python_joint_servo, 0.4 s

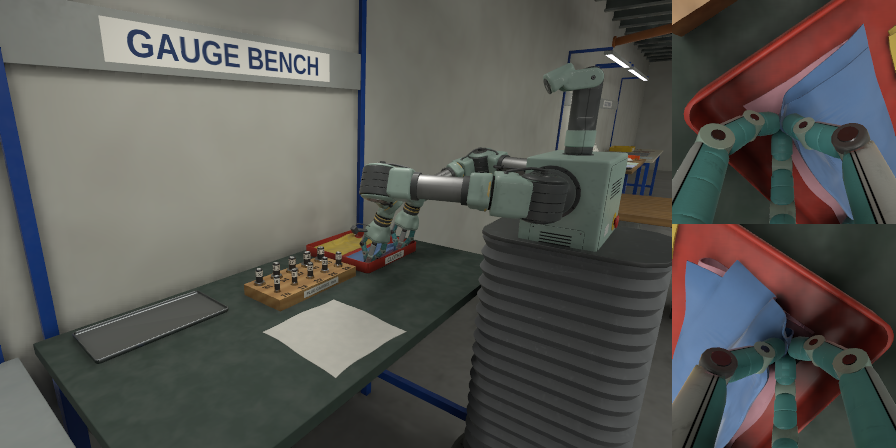R joints 93 21 -111 89 -126 75 53, 603 -95 888, 31 0 -95, -95 0 -31, 4, tips 0 -7 146, 9 7 147, -9 7 147. L joints 94 23 -112 93 -130 74 57, 597 102 890, 35 0 -94, 94 1 35, 4, tips 0 8 146, 9 -7 147, -8 -7 147. Torso joints 375. Base. Camera -192 1156 1372, 64 -72 -26, -75 -67 0
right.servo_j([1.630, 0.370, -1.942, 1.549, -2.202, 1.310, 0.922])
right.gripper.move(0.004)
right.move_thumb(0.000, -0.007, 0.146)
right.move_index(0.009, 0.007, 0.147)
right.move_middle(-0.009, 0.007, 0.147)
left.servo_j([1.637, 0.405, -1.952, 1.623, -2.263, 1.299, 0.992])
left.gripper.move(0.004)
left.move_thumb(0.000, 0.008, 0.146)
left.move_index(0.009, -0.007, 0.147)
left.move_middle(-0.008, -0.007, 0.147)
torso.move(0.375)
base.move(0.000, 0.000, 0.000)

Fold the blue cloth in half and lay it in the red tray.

right.gripper.move(0.000)
right.move_thumb(0.000, -0.002, 0.144)
right.move_index(0.009, 0.005, 0.146)
right.move_middle(-0.009, 0.005, 0.147)
left.gripper.move(0.014)
left.move_thumb(0.000, 0.027, 0.146)
left.move_index(0.009, -0.005, 0.147)
left.move_middle(-0.008, -0.005, 0.147)
